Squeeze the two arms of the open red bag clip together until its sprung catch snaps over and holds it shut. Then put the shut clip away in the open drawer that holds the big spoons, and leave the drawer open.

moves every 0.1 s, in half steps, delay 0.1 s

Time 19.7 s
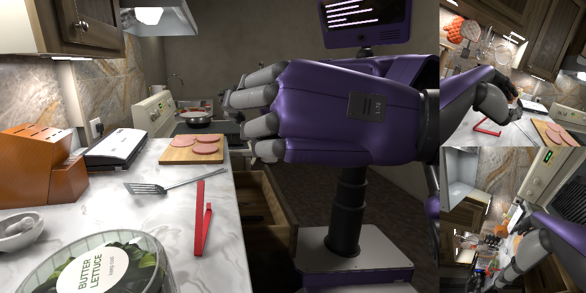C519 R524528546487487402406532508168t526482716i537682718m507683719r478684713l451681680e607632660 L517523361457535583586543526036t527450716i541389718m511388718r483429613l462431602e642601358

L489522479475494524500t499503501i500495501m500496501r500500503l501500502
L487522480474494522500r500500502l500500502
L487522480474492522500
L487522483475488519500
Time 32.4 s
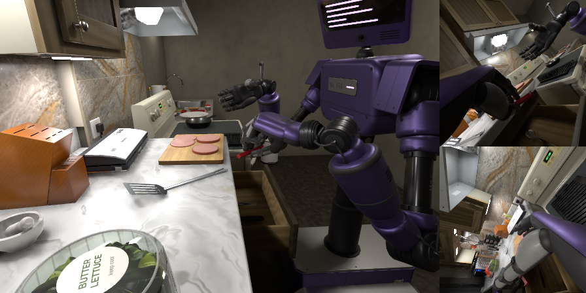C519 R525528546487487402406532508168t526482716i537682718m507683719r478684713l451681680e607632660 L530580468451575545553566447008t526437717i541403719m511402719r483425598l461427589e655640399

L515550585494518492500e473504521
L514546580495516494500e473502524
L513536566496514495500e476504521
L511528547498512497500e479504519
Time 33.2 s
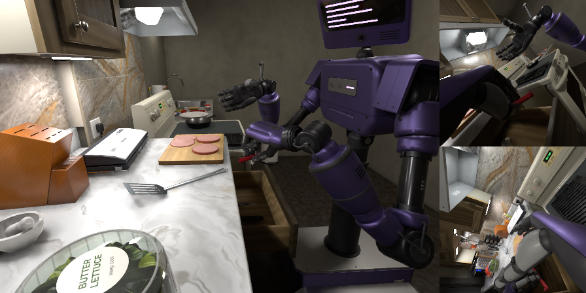C519 R525528546487487402406532508168t526481716i537682718m507683719r478684713l451681680e607632660 L534594490465581547548558435008t526437717i541403719m511402719r483425598l461427589e649641404

hold
hold
L500498500
hold
hold
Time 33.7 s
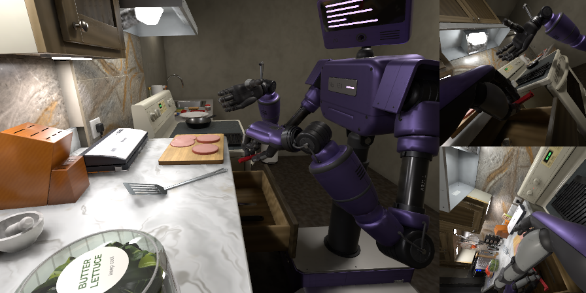C519 R525528546487487402406532508168t526481716i537682718m507683719r478684713l451681680e607632660 L534594490465581547548559435008t526437717i541403719m511402719r483425598l461427589e650641404

hold
L496518495500498503500
L488540491499496506500
L486564488499496506500e541518521
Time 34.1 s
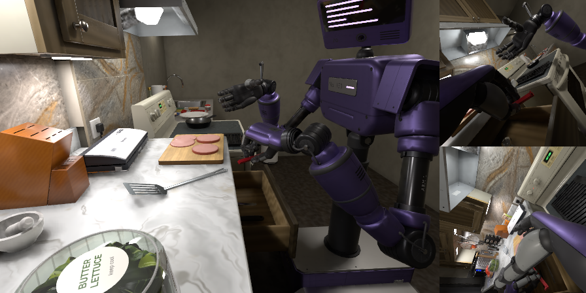C519 R525528546487487402406532508168t526481716i537682718m507683719r478684713l451681680e607632660 L533597490463581546548559435008t526437717i541403719m511402719r483425598l461427589e651641404

L487578490495496504500e537516519
L492586496484500495500e507502502
L495582504476502485500e469488489
L497568510473504481500e438478482
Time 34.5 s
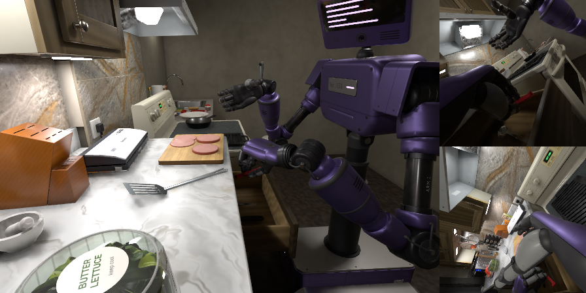C519 R525528546487487402406532508168t526481716i537682718m507683719r478684713l451681680e607632660 L530615488464584540549553431008t526437717i541403719m511402719r483425598l461427589e660644406

L499558511474506479500e421476482
L497546510477506480500e420476491
L496540508481504482500
L496538508483504485500
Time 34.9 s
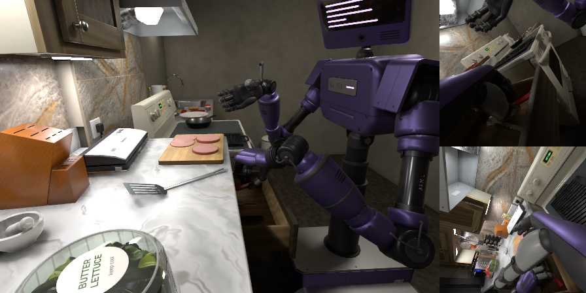C519 R524528546487487402406532508168t526481716i537682718m507683719r478684713l451681680e607632660 L530629489480595525553532421008t526437717i541403719m511402719r483425598l461427589e648640402

L498540507487504487500
L498536504
L501528502499500498500
L503522500
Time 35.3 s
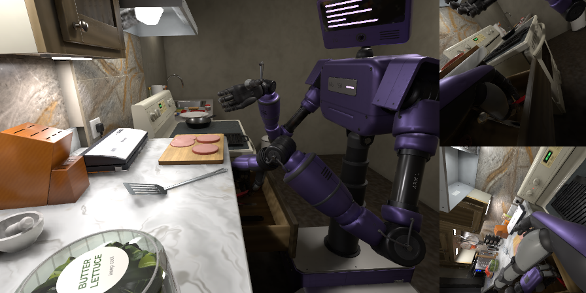C519 R524528546487487402406532508168t526482716i537682718m507683719r478684713l451681680e607632660 L529638490489598517554520418008t526437717i541403719m511402719r483425598l461427589e641637402

L503518500
L502512499
L502502499
hold
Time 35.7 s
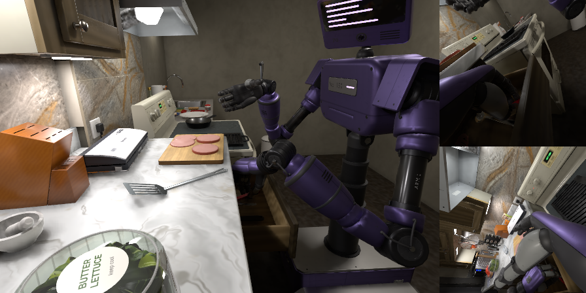C519 R525528546487487402406532508168t526481716i537682718m507683719r478684713l451681680e607632660 L530641490489598518554521418008t527436717i541402719m511402719r483425598l461427589e643638402

hold
L502500499t501489497i499507498m500505498
L502498499t500496499i500502499m500502499
Lt500501500i500499500m500499500
L502496499t500502500i500498500m500498500
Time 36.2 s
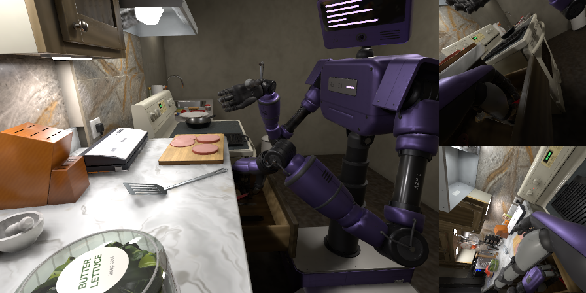C519 R525528546487487402406532508168t526481716i537682718m507683719r478684713l451681680e607632660 L529641490489598517554521418010t526437717i542402719m511401719r483425598l461427589e643638402

L503494500t500503500i499497500m500497500
L503490500t500504500i500496500m500496500
L503474500t500505500i500493500m500494500r500501503l501503506e473496511
L504454499501500502500t500503500r500504511l501502505e466494508
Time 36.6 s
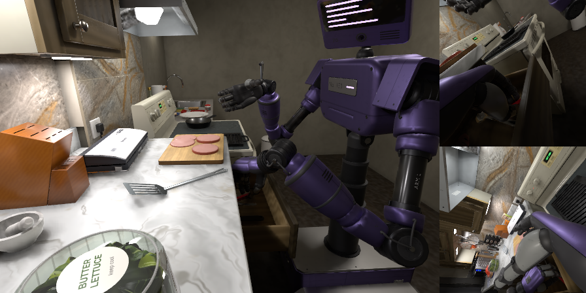C519 R525528546487487402406532508168t526481716i537682718m507683719r478684713l451681680e607632660 L530639490489598517554521418018t526441717i541397720m511397719r483425598l461427589e643638402

L512434499505498506500m500497500r500502507l501503510e475494504
L522422496509498511500r500501504l501501506e492496499
L533414490514496515500r500500503l500500505e516502498
L539414488518496517500l501500503e533510500
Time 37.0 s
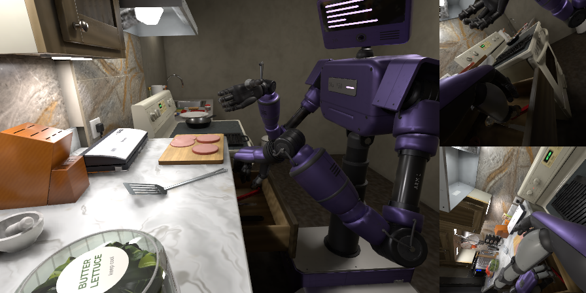C519 R525528546487487402406532508168t526481716i537682718m507683719r478684713l451681680e607632660 L532624490482596522553529420024t526443717i541393720m511393719r483428607l462430599e641638401

L536414488519496515500t500500501r500500504l501500503e528510504
L531414488517494512500r500500504e508506504
L521410491513496507500l501501502e476494501
L515408493508496501500r500501503e442482497
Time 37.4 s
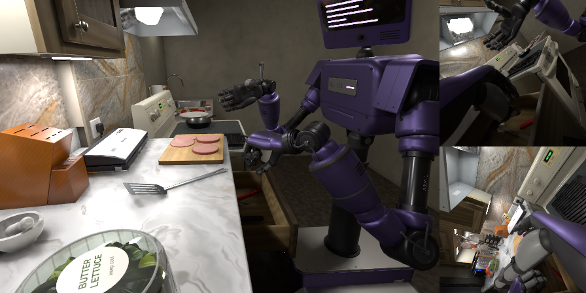C519 R525528546487487402406532508168t526482716i537682718m507683719r478684713l451681680e607632660 L539605488469589534552546428025t526443718i541393720m511393719r483428612l462430602e651640401

L505406496505498496500r500501503l501501502e413466491
L498414497501498494500e397458488
L495428496500500493500e403456489
L496446498498500494500e424462493
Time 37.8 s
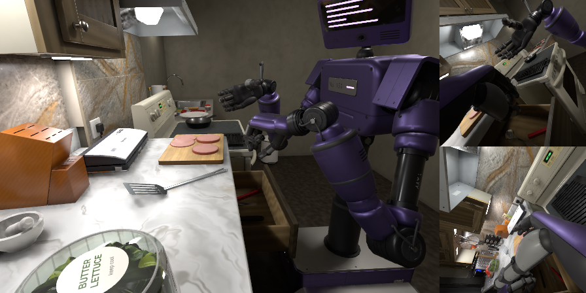C519 R525528546487487402406532508168t526481716i537682718m507683719r478684713l451681680e607632660 L539586487469588535555547431024t526443718i541393720m511393719r483429615l463432605e637634399

L499468498
L502488499502500499500
hold
hold
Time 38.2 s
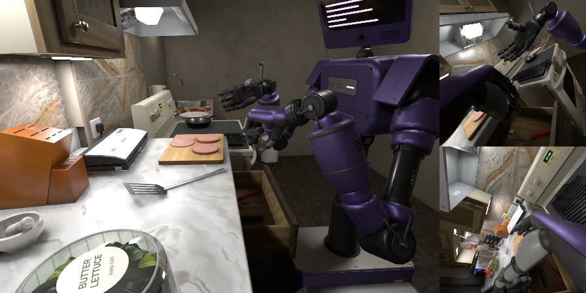C519 R525528546487487402406532508168t526481716i537682718m507683719r478684713l451681680e607632660 L539580486472589535556545431024t526443718i541393720m511393719r483429615l463432605e627629396

hold
hold
hold
hold
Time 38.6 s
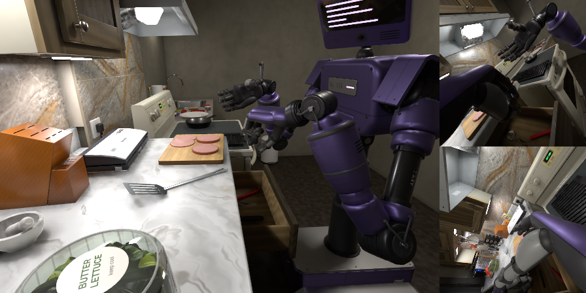C519 R525528546487487402406532508168t526481716i537682718m507683719r478684713l451681680e607632660 L538580486472589535556545431024t526443718i541393720m511393719r483429615l463432605e628629397

hold
hold
hold
hold
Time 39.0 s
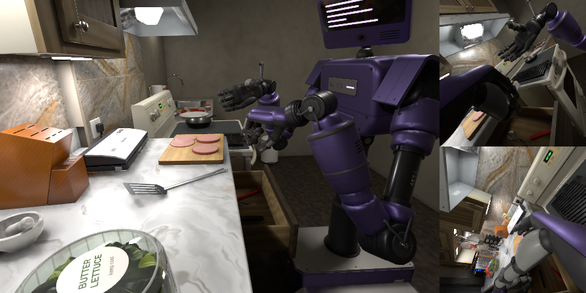C519 R525528546487487402406532508168t526481716i537682718m507683719r478684713l451681680e607632660 L538580486472589535556545431024t526443718i541393720m511393719r483429615l463432605e628629397

hold
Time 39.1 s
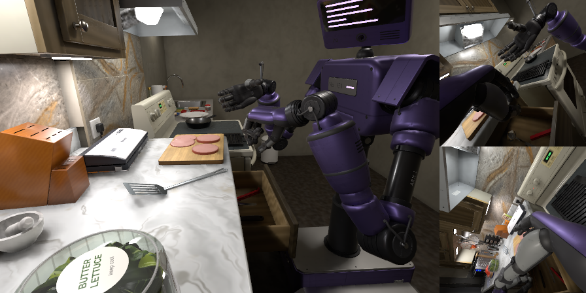C519 R524528546487487402406532508168t526481716i537682718m507683719r478684713l451681680e607632660 L538580486472589535556545431024t526443718i541393720m511393719r483429615l463432605e628629397

hold
hold
L503498500
done
